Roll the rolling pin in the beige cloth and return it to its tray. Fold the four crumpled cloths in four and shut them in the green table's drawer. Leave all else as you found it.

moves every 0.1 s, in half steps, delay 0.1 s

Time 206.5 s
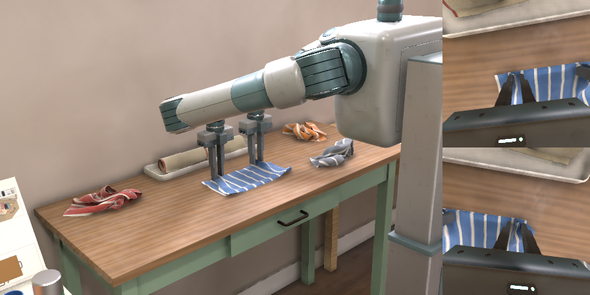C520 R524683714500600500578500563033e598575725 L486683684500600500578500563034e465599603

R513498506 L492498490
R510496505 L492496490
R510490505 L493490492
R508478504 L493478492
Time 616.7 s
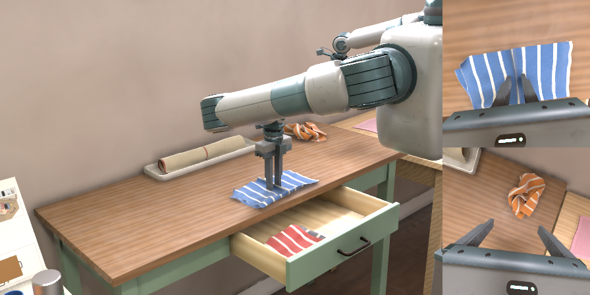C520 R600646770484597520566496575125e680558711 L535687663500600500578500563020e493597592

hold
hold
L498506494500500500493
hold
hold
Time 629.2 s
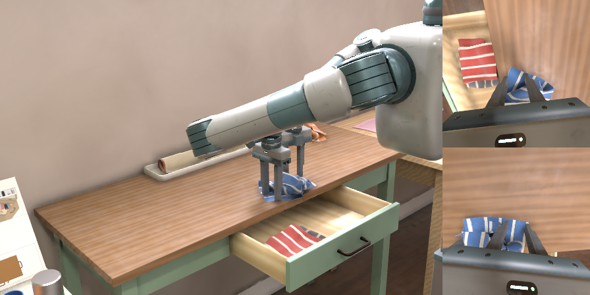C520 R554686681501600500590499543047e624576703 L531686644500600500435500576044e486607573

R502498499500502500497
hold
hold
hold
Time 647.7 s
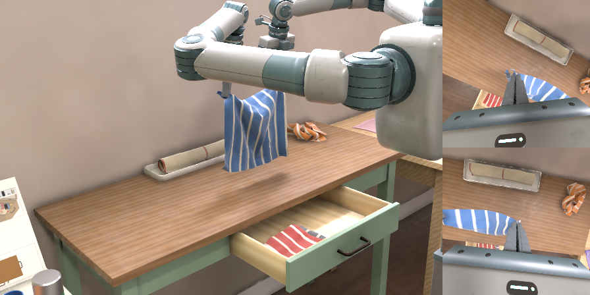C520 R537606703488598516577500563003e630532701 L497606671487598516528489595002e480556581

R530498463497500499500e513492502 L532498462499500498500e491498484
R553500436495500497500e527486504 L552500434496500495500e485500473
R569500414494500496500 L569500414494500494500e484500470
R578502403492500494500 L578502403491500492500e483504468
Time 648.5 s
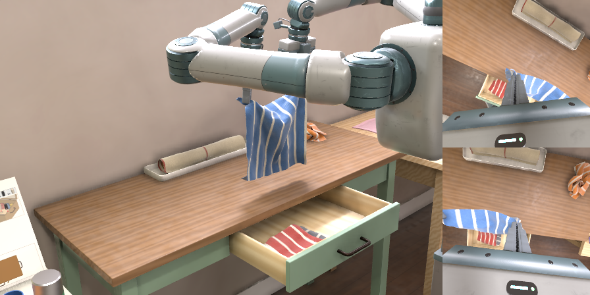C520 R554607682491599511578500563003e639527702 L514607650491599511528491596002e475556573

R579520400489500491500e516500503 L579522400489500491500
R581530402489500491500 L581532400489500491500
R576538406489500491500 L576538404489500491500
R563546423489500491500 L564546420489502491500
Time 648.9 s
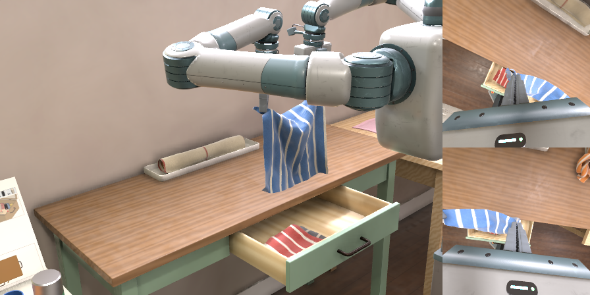C520 R566610666495600506578500563003e642527703 L527611634495600506527495596002e474559569

R545552445491500490500 L545550445489502491500
R517554482494500494500 L517554480
R491554511 L491554511
R471550535497500499500 L472550537
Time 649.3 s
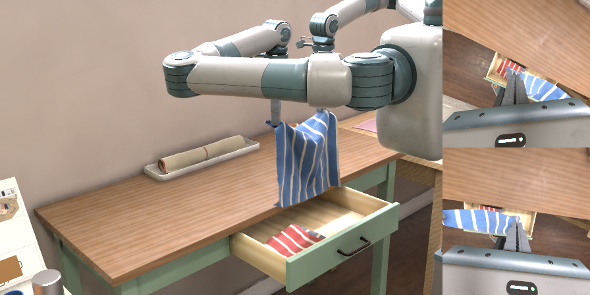C520 R573619659500600501578500563003e642531704 L533619626500600501528499596002e473564568

R461546547e481536506 L463544548
R457542554 L457540554
R455540557 L455538557
R455542557 L454542557e506520511
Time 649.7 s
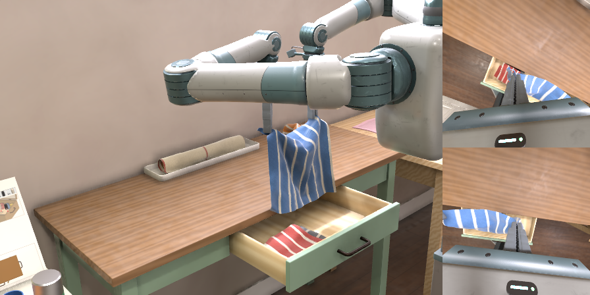C520 R566627666500600500578500563003e639537705 L527626634500600500528500596002e474569569

R457546556 L455546557
R457552556 L457552554
R457554554 L458556552
R458558552 L458560552
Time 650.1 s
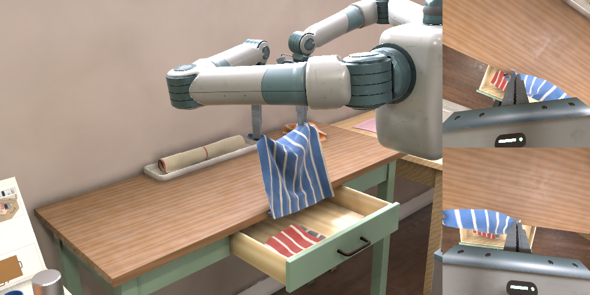C520 R559634675500600500578500563003e636543706 L519634643500600500528500596002e475573571

R460560551 L460562551
R460564551e472546497 L460562551
R462564550e467546494 L460562551
R462564550e466544492 L459564549
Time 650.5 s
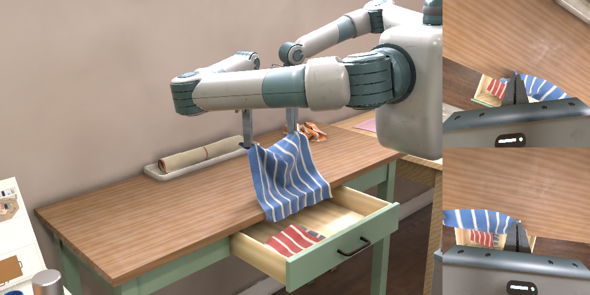C520 R552644684500600500578500563003e631550706 L513644652500600500528500596002e477578574

R460562551 L459562549
R459564549 L461564549
R459564549 L462564550
R461566549 L462566550
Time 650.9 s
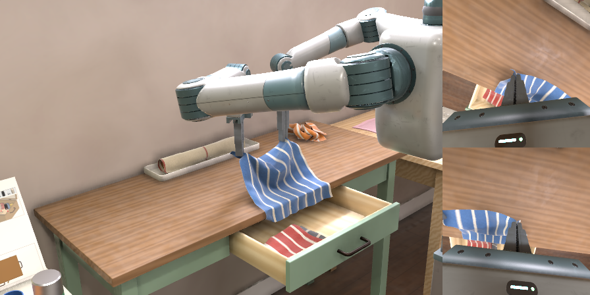C520 R545655692500600500578500563003e626557704 L506655660501600500528500596002e480583578

R462566550 L461566549
R464566550 L461564549e533526542
R461564549 L461562549
R461560549 L461560547
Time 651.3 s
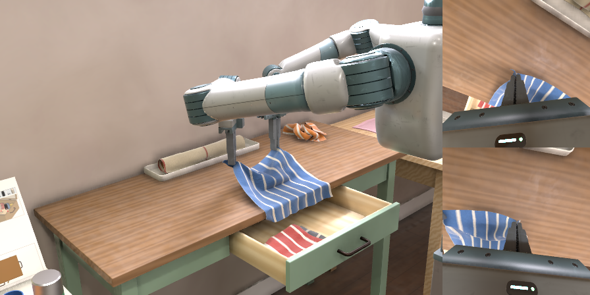C520 R539666700501600500578500563003e619567702 L499666668501600500528500596002e484588583

R461554547 L463556548
R462550546 L461550547
R462548546e444550457 L463546548
R463544548 L463544548
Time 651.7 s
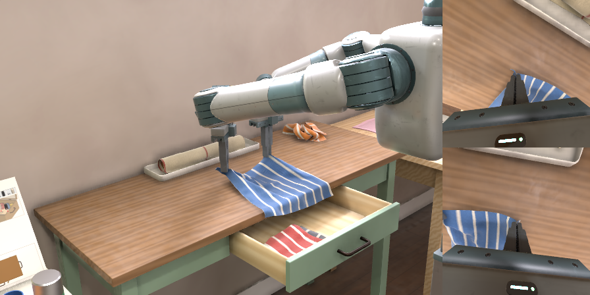C520 R532675708500600499578500563003e612576697 L493675676501600500528500596002e490592591

R465542547 L464540545
R469532540 L469532540
R476524531 L476524529
R487514517 L487514517
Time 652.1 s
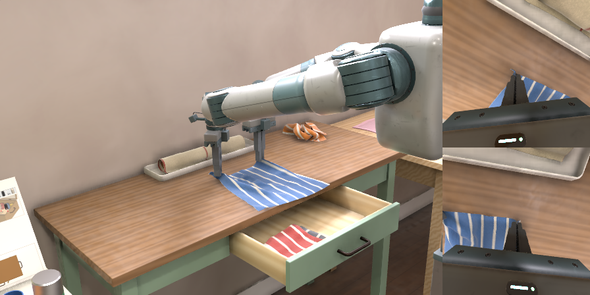C520 R526682716500600499578500563003e603583690 L487682684501600500528500596002e499595600

hold
hold
hold
hold
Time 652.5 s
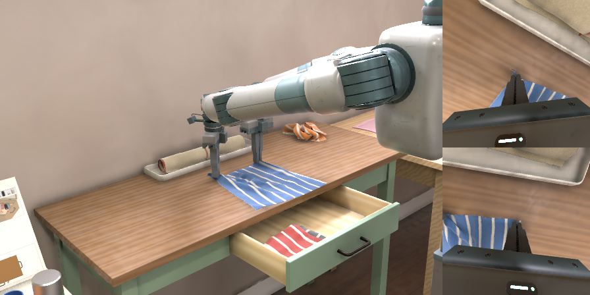C520 R525684718500600500578500563003e599586686 L485684685500600501528499596002e503595603

hold
hold
R505496496 L503496495
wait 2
L503496495
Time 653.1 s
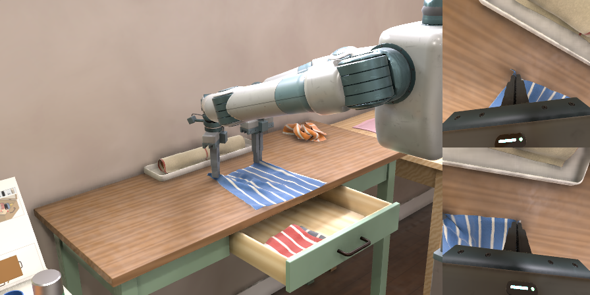C520 R525684718500600500578500563003e600586687 L485684685500600501528499596002e503595603

R503496497
hold
hold
R503496497500500500510 L503496497500500500511
R503496497500500500523 L503496497500500500524
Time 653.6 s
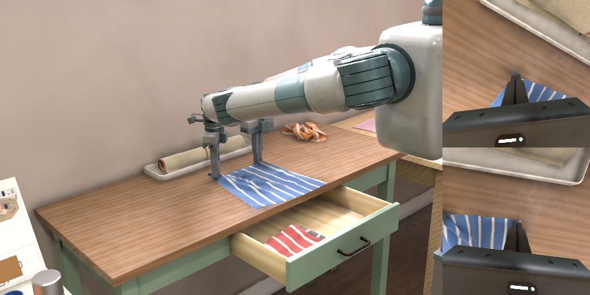C520 R525683718500600500578500563003e600586687 L485683685500600501528499596002e502595603

hold
R503494497501500502513 L503494497498498501513
R503492497
R503490497500500500503 L503490497498500501503
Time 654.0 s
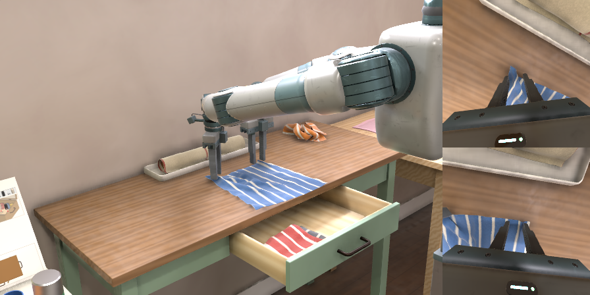C520 R525683717500600500578500563039e600586687 L485683685500600500528500596039e503595603

R503482497500500500500 L503482497500500500500
R504470494500500500503 L503470495
R504454494 L503454495
R506444494 L504444492500502500504
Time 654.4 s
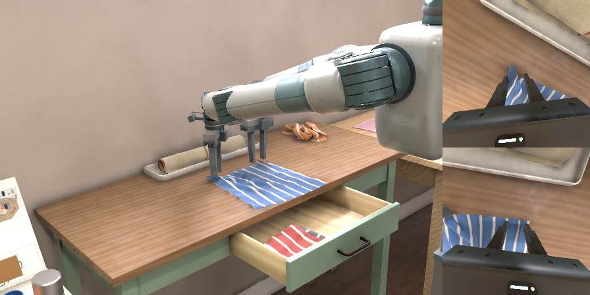C520 R525681717500600500578500563045e601585688 L485681685500600500527500596042e502594603

R507444496500496500500 L506444494500506500500
R506454494500490500500 L506454494500512500500
R506466494500482500500 L506468492500524500500e494482500
R508476493500474500503 L504476492500536500500e496482501
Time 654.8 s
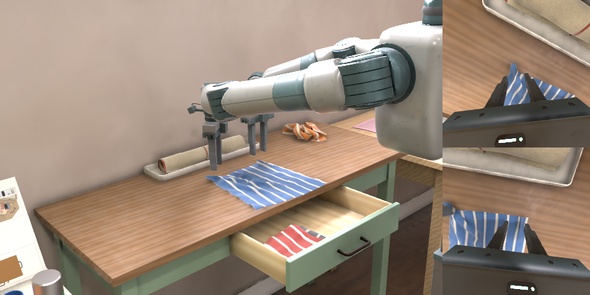C520 R525673717499600500577500564045e604579691 L486673685500600500530500596046e499591601

R508482493500470500500 L505480490500544500500
R508482491500466500500e498490501 L505482490500546500500
R510484491500466500500 L507484489500546500500
R510484491500466500500 L506484487500546500503
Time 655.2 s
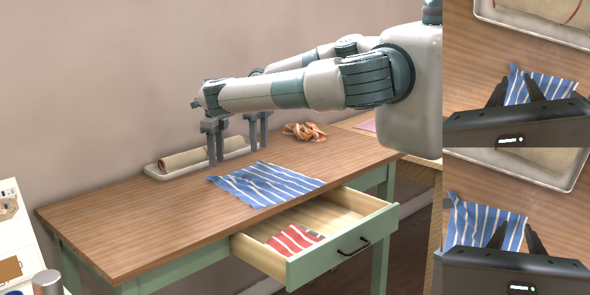C520 R526670716500600500566500575048e606577693 L486670684500600500549500587046e496588599

R512486492500466500500 L506484487500548500500
R512486492500466500500 L506486487500548500500
R514486491500466500500 L508486487500548500500
R513486489500466500500 L508486485500548500500
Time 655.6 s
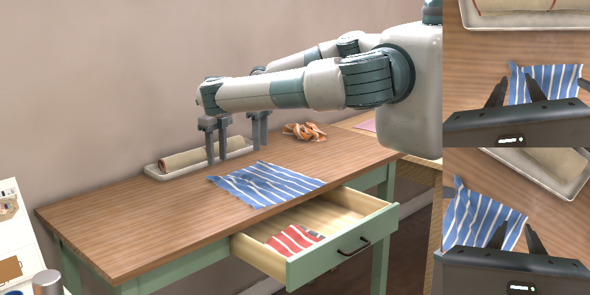C520 R528668715499600500550500587048e608575695 L487668682500600500570500571049e494587597

R515486489500466500500 L507486483500548500500
R515486489500466500500 L507488483500548500500
R515488489500466500500 L509488482500546500500
R515488489500466500503e506492504 L509490482500546500500e492492494
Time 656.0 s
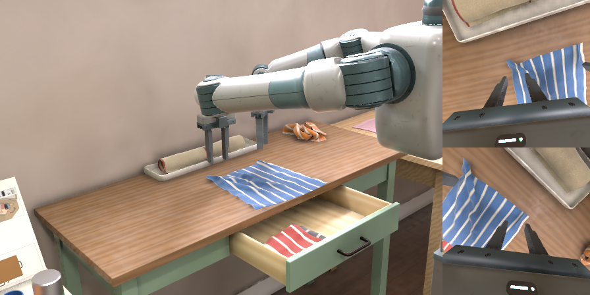C520 R530666714499600500533500594048e610573697 L488666680500600500587500550049e492586595

R517490488500466500500 L508490480500546500500
R519490487500466500500 L508490480500548500500
R521490487500466500500 L510490478500548500500
R521490487500466500500 L509490476500548500500
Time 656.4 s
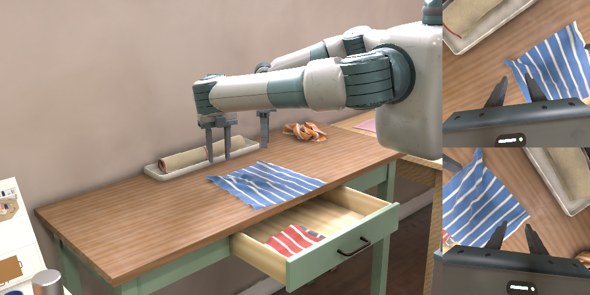C520 R532665712499600500514500599051e613571698 L489665677500600500597500526049e489585592

R520490485500466500500 L509490476500548500500
R520492485500466500500 L509492476498548501500
R522492484500466500500 L509492476498546501500
R522494484499466498500 L511492475500546500503
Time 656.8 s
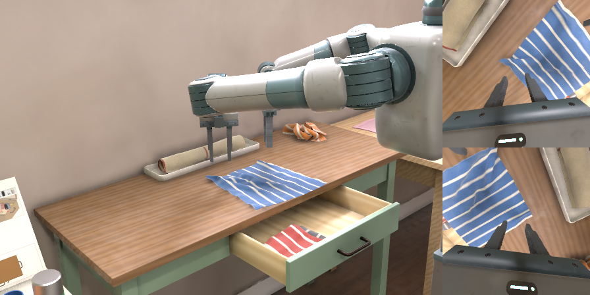C520 R535664710499600500495500600051e617570700 L490664674500600500600500499049e487584589

R525494486499466498500 L511492475500546500500
R524494484500466500500e513494506 L510494473500548500500e489492485
R526494483500466500500 L510494472500548500500
R526494483500466500503 L512494471499548498500
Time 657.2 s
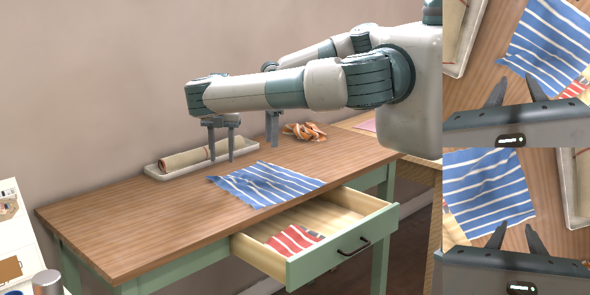C520 R538663708500600500476500597051e620569702 L492663670499600500596501473052e484583586

R528496482500466500500 L513496468499548498500
R527496481498466501500 L513496468500546500500
R527496481498466501500 L513496468500546500500
R528496482500466500500 L511496469500546500500
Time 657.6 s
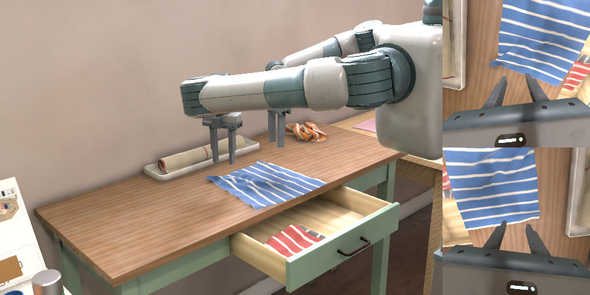C520 R542662706500600500458500591054e624568704 L493662666500600500586500448052e482582582

R530496482500466500500 L510496467500548500500
R528496482500468500500 L513498468500546500500
R523498486500476500500 L509498476500532500500
L506498485498518501500
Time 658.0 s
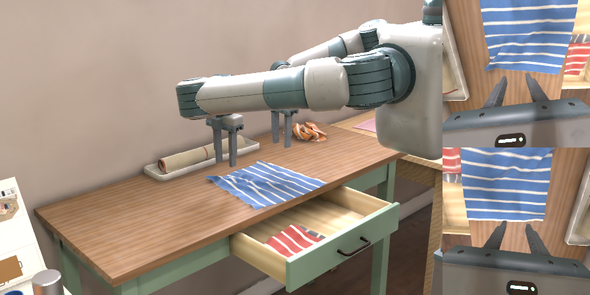C520 R547662703500600500442500581054e628567706 L495662661500600501569501428052e479582577

hold
hold
R502498499
hold
